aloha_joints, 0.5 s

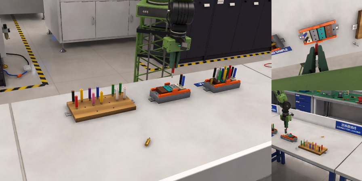R joints -13 51 107 -1 22 -25, 822 176 128, 0 0 -100, 62 -78 1, 9. Torso joints 816. Base. Camera 1939 210 583, -87 -15 -46, -20 98 6
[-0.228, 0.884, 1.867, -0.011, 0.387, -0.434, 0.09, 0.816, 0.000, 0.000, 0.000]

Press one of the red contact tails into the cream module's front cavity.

[-0.270, 0.919, 1.899, -0.002, 0.323, -0.402, 0.00, 0.816, 0.000, 0.000, 0.000]
